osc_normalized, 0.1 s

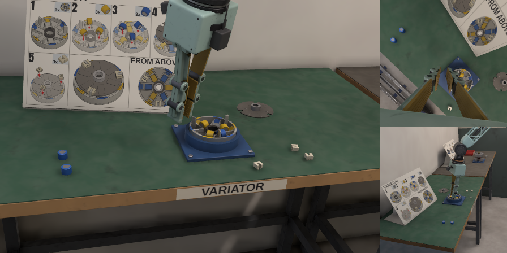R 837 367 102, 16 8 -98, 61 -79 4, 21. Camera -11 604 529, 84 -26 -47, -25 -96 7

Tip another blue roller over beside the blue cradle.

[-0.011, 0.181, -0.015, 0.020, -0.051, 0.079, 0.66]
